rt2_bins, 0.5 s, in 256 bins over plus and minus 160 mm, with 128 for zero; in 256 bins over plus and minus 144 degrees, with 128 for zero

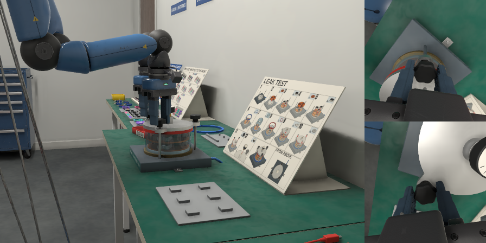R 455 -154 149, 0 0 -100, 88 47 0, 35. L 460 6 148, 1 0 -100, 88 47 1, 35. Base. Camera 174 -1214 342, 31 93 -18, 95 -31 1

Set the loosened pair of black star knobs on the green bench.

0 128 129 131 128 128 146 190 128 128 131 128 128 146 190 128 128 128
